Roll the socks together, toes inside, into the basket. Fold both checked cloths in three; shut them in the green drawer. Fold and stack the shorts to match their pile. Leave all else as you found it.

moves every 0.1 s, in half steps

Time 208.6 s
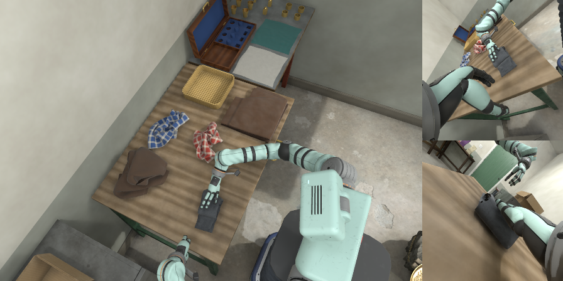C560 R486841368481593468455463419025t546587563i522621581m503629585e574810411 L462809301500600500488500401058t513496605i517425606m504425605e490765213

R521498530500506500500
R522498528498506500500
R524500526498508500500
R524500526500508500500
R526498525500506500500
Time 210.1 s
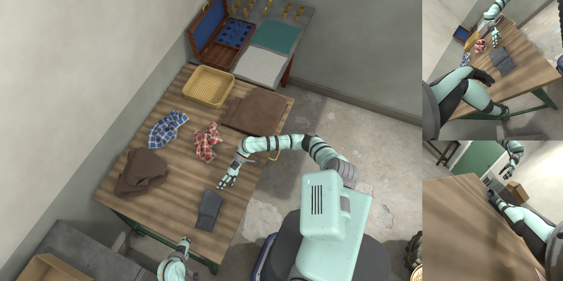C560 R507843389475593472439463430025t546587563i522621581m503629585e601810421 L462809302500600500488500401058t513496605i517425606m504425605e489765214

R529498520500506500500
R529498520500506500500
R526498519500506500500
R524498517500506500500
R519498512
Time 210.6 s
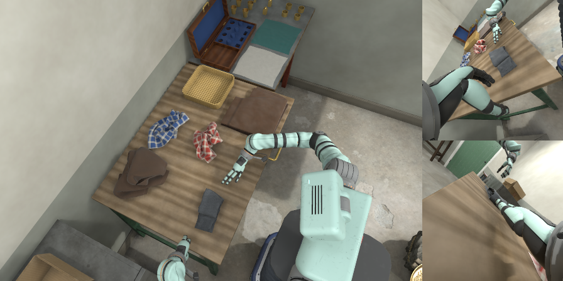C560 R513843394474593473435462434025t546587563i522621581m503629585e610809422 L462809302500600500488500401058t513496605i517425606m504425605e489765214

R516498509500502500500
hold
hold
hold
R502488498500506500500
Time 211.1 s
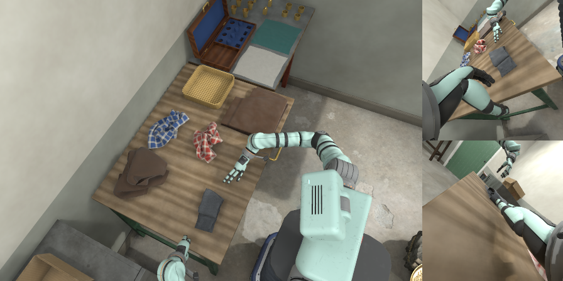C560 R515843395473593474434463435025t546587563i522621581m503629585e612809422 L462809302500600500488500401058t513496605i517425606m504425605e489765214

R501476496500512500500
R501466494500518500500
R501460494500522500500
R498458492500526500500
R498458490500528500500
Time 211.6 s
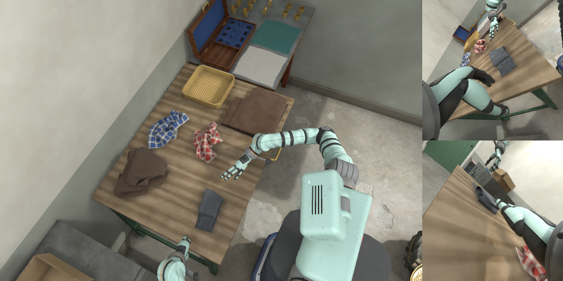C560 R514833394469593480422463449025t546587563i522621581m503629585e617804425 L462809302500600500488500401058t513496605i517425606m504425605e489765214

R498462488500528502500
R497468486498530502500
R497470486498530500500
R495470487500530500500
R493474487500530500500
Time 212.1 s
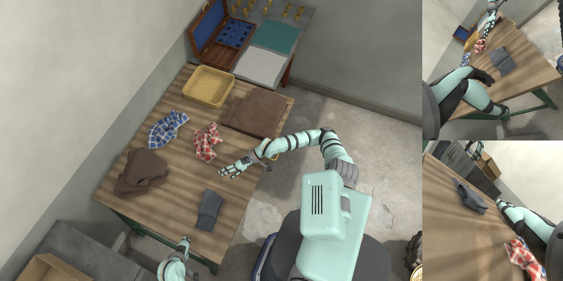C560 R513825391464593489411463474025t546587563i522621581m503629585e618804424 L462809302500600500488500401058t513496605i517425606m504425605e489765214

R494476489500530502500
R493478487500530502500
R491480488500530500500
R491482488500528500500
R491486488500524500500
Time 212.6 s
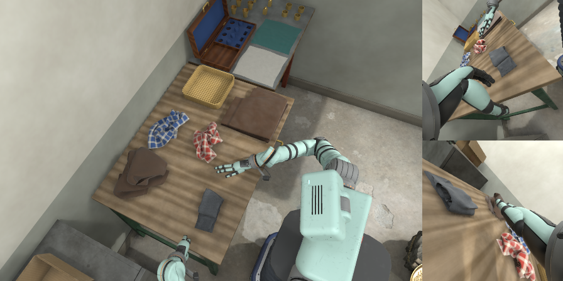C560 R510820388462593499407462499025t546587563i522621581m503629585e612814417 L462809302500600500488500401058t513496605i517425606m504425605e489765214

R494490491502520500500
R496494493500516500500
hold
hold
hold
Rt503498501i500499502m500500501
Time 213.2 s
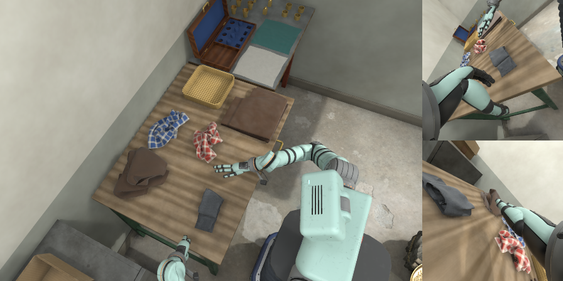C560 R509820387463593503408462508025t546587563i522621581m503629585e608819413 L462809302500600500488500401058t513496605i517425606m504425605e489765214

Rt516484510i499492509m500495506
Rt518460525i497485514m500485513
Rt500436537i496473519m500471517
Rt464423534i497479514m500470514
Rt454438518i498485508m500479507
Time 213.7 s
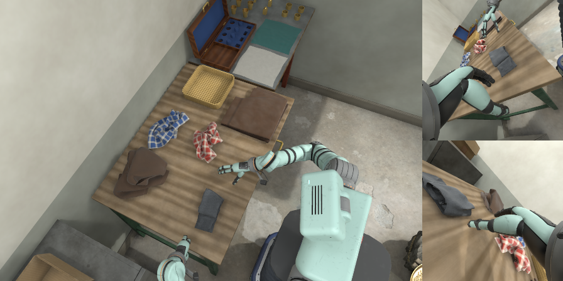C560 R509820387463593503408463508068t544516604i518595602m503598604e608819413 L462809302500600500488500401058t513496605i517425606m504425605e489765214

Rt464462504i499492504m500488502
Rt483482497
Rt491493498m500497500
Rt494497499
hold
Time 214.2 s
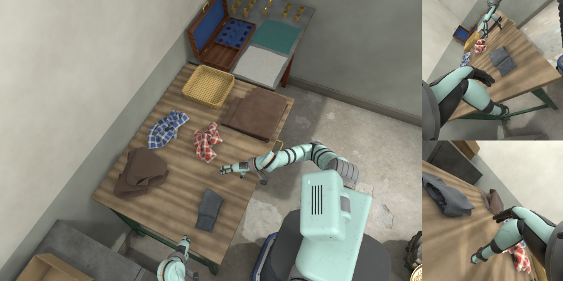C560 R509820387463593503408463508081t514489603i518589604m503590605e608819413 L462809302500600500488500401058t513496605i517425606m504425605e489765214

L505498503t500501500i500499500
L509498512500502500500
L511496524498506500500
L515498534498508500500
L519502541498508500500
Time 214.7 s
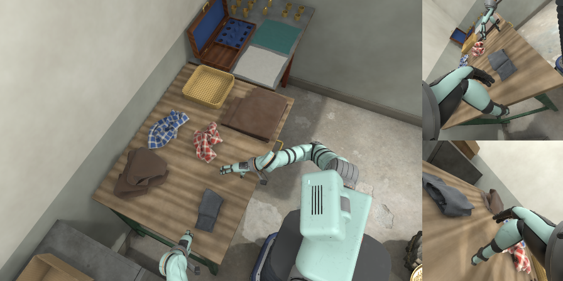C560 R509820387463593503408463508081t513489603i518589604m503590605e608819413 L464809308500600499484499401059t513497605i517425606m504425605e487767218

L522502544498510500500
L522504546498510500500
L522508546498510500500
L522510544498510500500
L519510543498510502500
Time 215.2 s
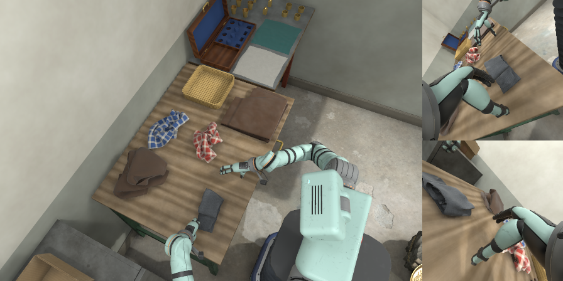C560 R509820387463593503408463508081t513489603i518589604m503590605e608819413 L470812320499600496474496403059t513497605i517425606m504425605e482771229

L519510541498510502500
L520512539498510500500
L520516539498510500500
L518516539498510500500
L518516537498510500500
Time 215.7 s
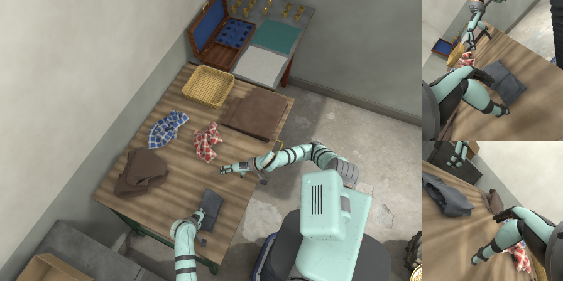C560 R509820387463593503408463508081t513489603i518589604m503590605e608819413 L474817331499600494466494406059t513497605i517425606m504425605e479774241

L518516537498508502500
L518520535495506503500
L520526535491504504500
L517528531491502506500
L511530522493500506500
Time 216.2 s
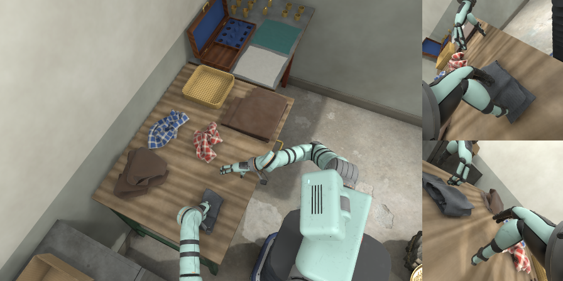C560 R509820387463593503408463508081t513489603i518589604m503590605e608819413 L478825341495599487461486409059t513497605i517425606m504425605e478777254

L509530512
L505526505498500500500
L502518500
L502508498
hold
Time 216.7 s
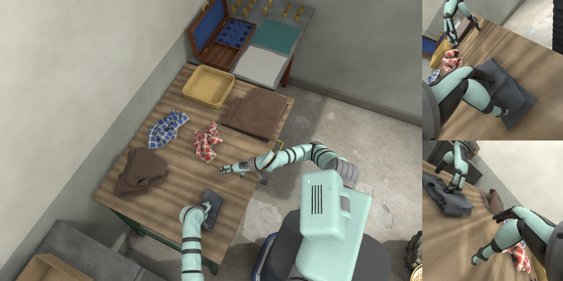C560 R509820387463593503408463508081t513489603i518589604m503590605e608819413 L479830342495599485461484409059t513497605i517425606m504425605e479781257

Lm500499500
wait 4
L500498498i501500499m500499500
hold
hold
hold
L505496503
L506496509
L507498513i500499501
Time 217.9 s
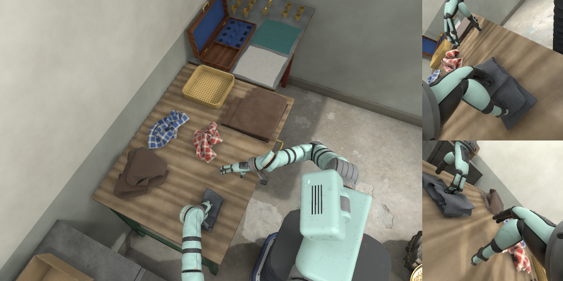C560 R509820387463593503408463508081t513489603i518589604m503590605e608819413 L479830343495599485461484409060t513497605i518425605m504424605e479781257

L510498516502498500500
L512498520
L513498522
L513500522i499500500
L513500524502500500500
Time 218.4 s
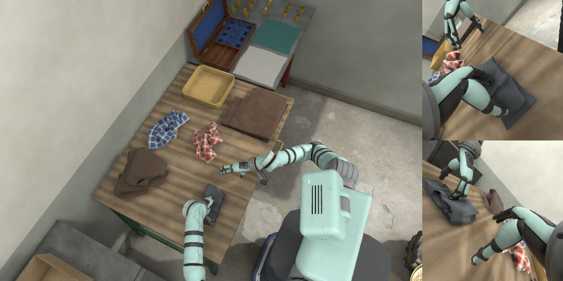C560 R509820387463593503408463508081t513489603i518589604m503590605e608819413 L482831349495599486462485409060t513497605i518424606m504424605e479781263

L511498524
L511498522504500499500
L510498520508500498500
L512500520510500498500
L510500520509500496500
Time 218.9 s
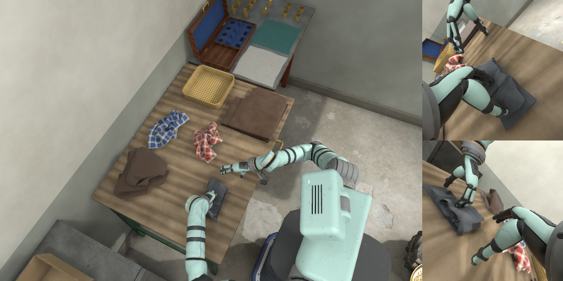C560 R509820387463593503408463508081t513489603i518589604m503590605e608819413 L484831356497600491462491408060t513497605i517424606m504424605e481783267

L510500520509500496500
L512502520509500496500i501500500
L510502518508500498500
L507500515506500499500
L506500509506500499500i500500499
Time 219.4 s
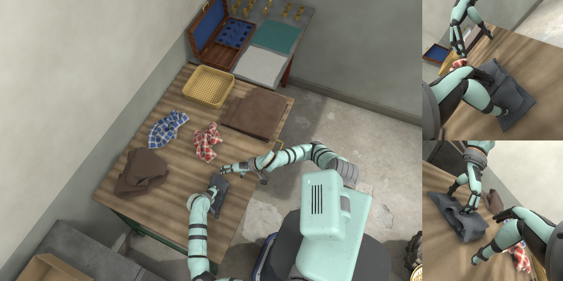C560 R509820387463593503408463508081t513489603i518589604m503590605e608819413 L487832362500600498461498408060t513497605i518425606m504424605e482787270

L505498503
hold
hold
hold
L494498493
L487498486500498500500i500500501
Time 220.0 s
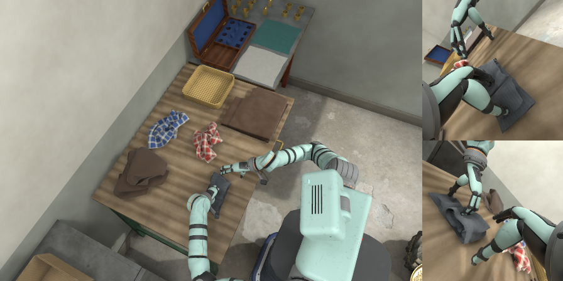C560 R509820387463593503408462508081t513489603i518589604m503590605e608819413 L487832362500600500461500408060t513497605i518424605m504424605e482787269

L480498482m499499501
L473498477500496500500
L470498474500494500500m499501500
L468498472500496500500m500501500
L468498472500496500500
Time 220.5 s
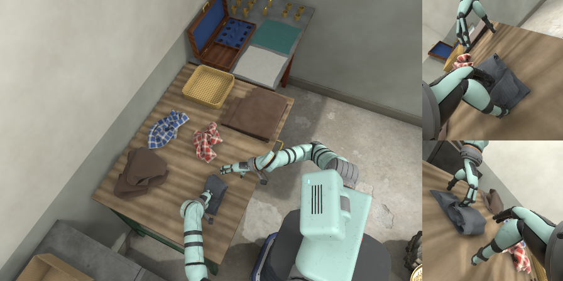C560 R509820387463593503408462508081t513489603i518589604m503590605e608819413 L479832356500600500465500406060t513497605i518424606m503424606e481787264

L467498470500496500500m501501500
L467498470500496500500
L468496472498494500500
L466498473498494500500
L466498473500496500500
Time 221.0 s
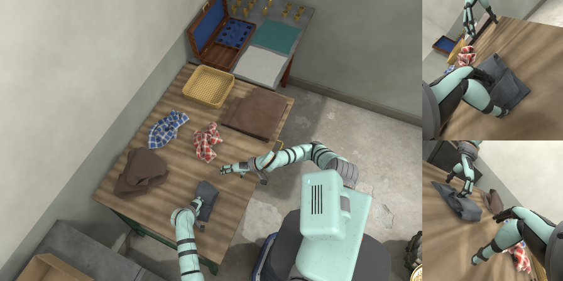C560 R509820387463593503408462508081t513489603i518589604m503590605e608819413 L469832349501600500469500405060t513497605i518424606m504424606e481787258

L468498472500496500500
L468498472500494500500
L470496474
L472496475500496502500
L477498480
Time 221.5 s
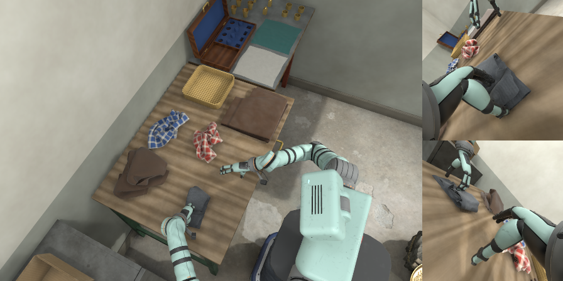C560 R509820387463593503408463508081t513489603i518589604m503590605e608819413 L460832341500600500473500404060t513497605i518424606m504424606e481786253

L485498485500498500500
hold
hold
hold
L502492498502498500500t500496500i500504500m500505500
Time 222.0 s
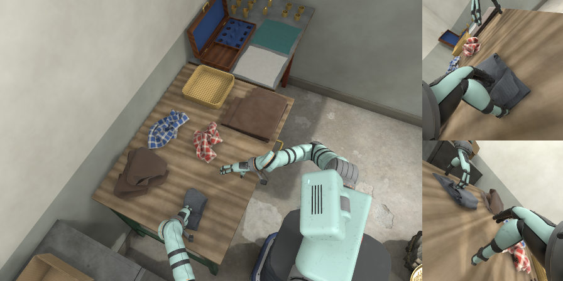C560 R509820387463593503408463508081t513489603i518589604m503590605e608819413 L458832340501600500474501403060t513497605i518425606m504424606e481786252

L502484498504500499500t500490500i500510500m500511500
L499478494506500499500t500490500i500511500m500512500
L498476492510500498500t500490500i500511500m500512500
L498476490514500497500t500490500i500512500m500513500
L498476488513500495500t500490500i500512500m500511500
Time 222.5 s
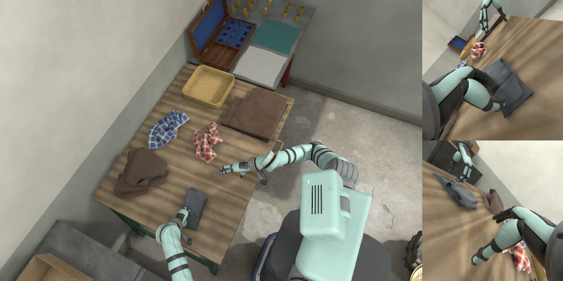C560 R509820387463593503408463508081t513489603i518589604m503590605e608819413 L457827338503600509474510404028t513483605i518441606m504442606e481786248

L497478484515500495500t500489499i500507499m500506499e504502479
L494480483518500496500t500497499i500504499m500503499
L493482477518500496500t501488496i499510497m500506498
L492484473517500494500t500498500i500501500m500501500
L492488473515500495500t501492498i500504499m500502499
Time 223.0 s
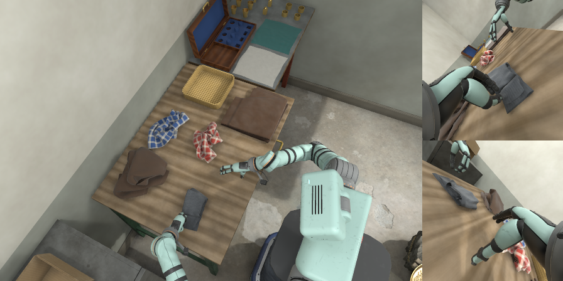C560 R509820387463593503408463508081t513489603i518589604m503590605e608819413 L455822333507597525475526407009t513472603i517451604m504449605e483788240

L492490473515500495500t499504502i500496502m500498501
L495492478512500498500t500498500i500501500m500501500
L496494482508500498500t501489496i500508497m500504498
Lt500502500i500498500m500499500
L502496498502500500500t499505502
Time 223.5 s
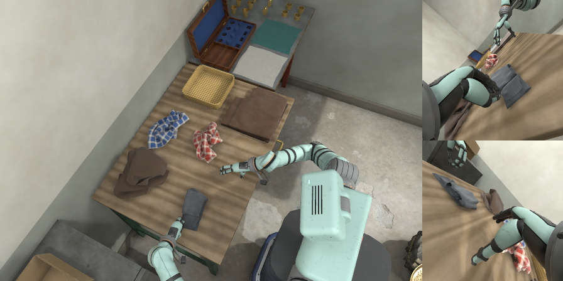C560 R509820387463593503408463508081t513489603i518589604m503590605e608819413 L454821329509594533476534409004t513468602i518452604m504450604e485790236

L502496500
hold
R500496498t499503501i500498501m500497500 L502498500t500499500i500502500m500502500
R495494497502496500500t499508501i500492501m500491500 L504502501498500500500t501494499m500501500
R491492496502492498500t500512501i500489501m500488500 L507506505496500501500t500498499i500501500
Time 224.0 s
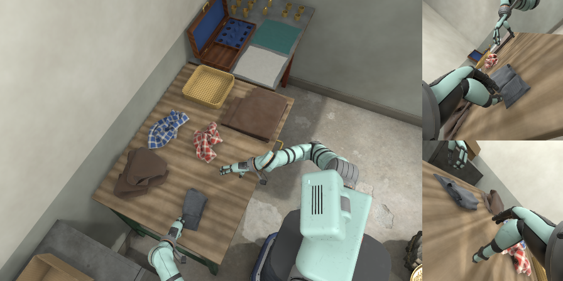C560 R508819386463593502407463505077t513495604i517583606m503584605e607818414 L454822329509594532476533409008t513471604i518450605m504449605e485791236

R484488493501488496500t500512500i500490500m500488500 L509508506494502501500t500494499i500502500m500501500
R479486490501484496500t500511500i500494499m500488500 L512512508495502503500t500501500i500500501
R475486487499482496500t500512500i500493499m500488500 L512514510493502504500
R473486487499482494500t500514500i500490500m500488500 L514514507492502502500t500503501
R473488487501480494500t500512500i500489500m500488500 L514512507492502502500i500500499
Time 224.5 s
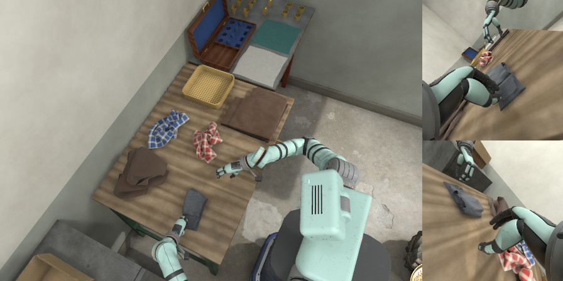C560 R501817383468595497406468490041t513514605i517569606m503565605e598813418 L457826331508596526474527407008t513471604i518450606m504450605e485791238

R474488485501480494500t500511500i500488500m500488500 L512512508491502504500
R474488483501480494500t500510500i500488500m500488500 L509510506491502504500
R474490483499480496500t500510500i500487500m500495500 L507510505492502502500
R474494485499480496500t500504500i500494500m500495500 L507508505492500502500
R474496483501480496500t500503500i500494500m500496500 L507508503493500504500
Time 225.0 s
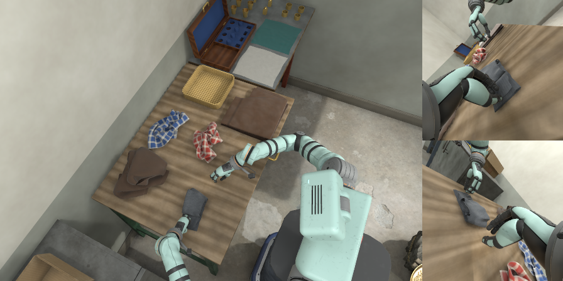C560 R493815379474596492408473472015t513526605i517553606m503553605e588807420 L459830333506598518472518406009t513471605i518450605m504450605e484790241

R474494483501482496500t500503499i500496499m500498500 L504506501
R476496483502484498500t501513496i500490497m500496498 L502504502498502500500
R476496483502484498500t500502499i500498499m500499499 L502504502
R476498483502484498500t501507498i500495498m500497499 L502504502
R475500481500484500500t499495502i500504501m500501501 L502504500
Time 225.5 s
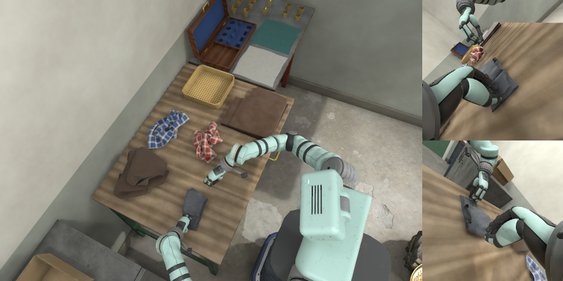C560 R486816374479597490413476457001t513533603i517546604m503549604e578803419 L459833333506599516471517406009t513471605i518450605m504450605e484791242

R475500481500484500500t500501500i500499500m500500501 L504502499
R475500481502484498500t500495502i500504502m500501501 L504502499
R475502481502484498500t500497501 L502502500498500500500
R477502480502484498500 L502500500
R482502483502486500500 L502500500
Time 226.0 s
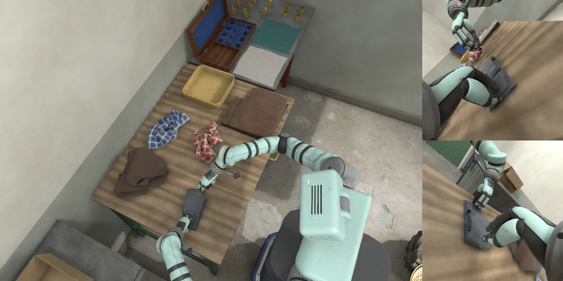C560 R479817369483598488420479444008t513529604i517549606m503550605e569801415 L459834333505599515471516406009t513471605i518450605m504450605e484791242

R487502484500488500500
R490500490500492500500
R495498495
R500498498
hold
hold
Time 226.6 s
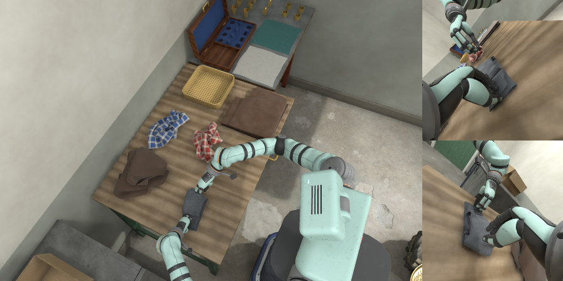C560 R477818367483598487423479440008t513529604i517549606m503550605e566801413 L459834333505599515471516406009t513471605i518450605m504450605e484791242

hold
L502498500
L502500500
L502502502
hold
L504500499
hold
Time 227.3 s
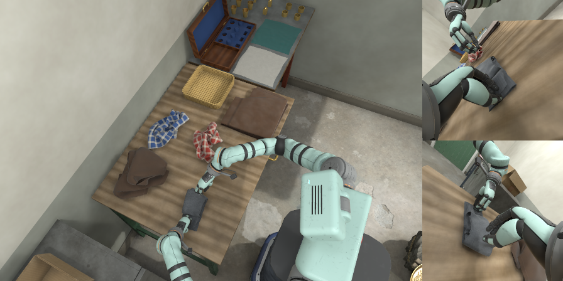C560 R477818367483598487423479440008t513529604i517549606m503550605e566801413 L459834333505599515471516406008t512471605i518450605m504450605e484792243

hold
R496496493500496500500
R488498484500492500500
R483500479502490500500 Lt500501500
R478500474502488500500
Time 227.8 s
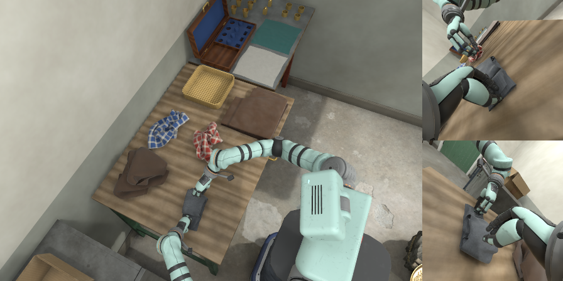C560 R473818363485598487427480435008t513529605i517549606m503550605e562800411 L459834333505599515471516406008t512471604i518450605m504450605e484792243

R475502470500486500500
R477506470500484500500
R478506474502484500500
R481508477502484500500 Lt501501500
R486510481502486500500
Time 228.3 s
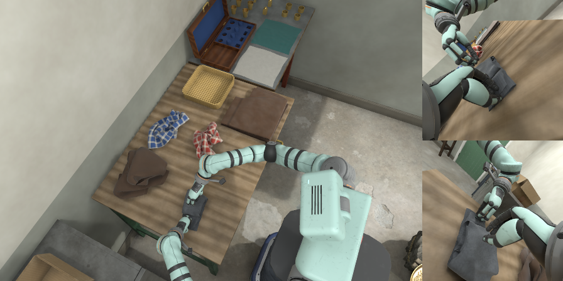C560 R467821356488598486437481425008t513529605i517550606m503550605e554798403 L459834333505599515471516406008t512471604i518450605m504450605e484792243

R486512482502486500500
R489514486502484500500
R494514489500484500500
R499516494500490500500
R501518496502494500500
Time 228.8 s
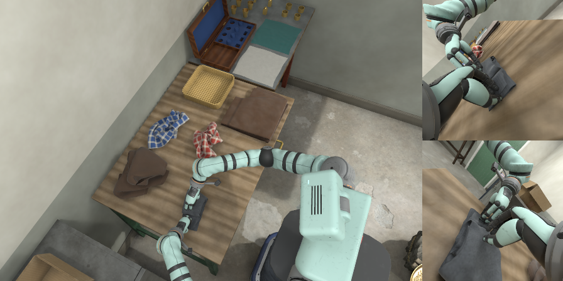C560 R464826353491598485447482417008t513529605i517550606m503550605e549797397 L459835333505599515471516406008t513471604i518450605m504450605e484792242

R502522498
R502524498
R502520500
R502514500 Lt501502501
hold
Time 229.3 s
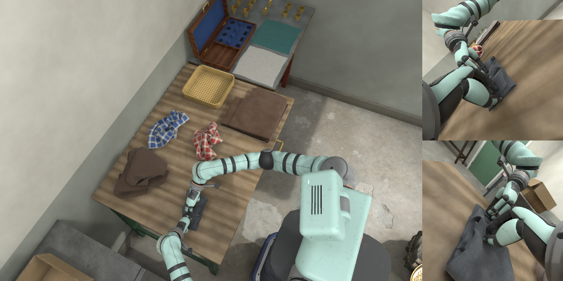C560 R464832352491599486448483416008t513529604i517550606m503550605e549800395 L459834333505599515471516406009t513471604i518450605m504450605e484792242

R502500502
R502500502
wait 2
R507498505t500499500
R510498510500502500500
R515500515500504500500
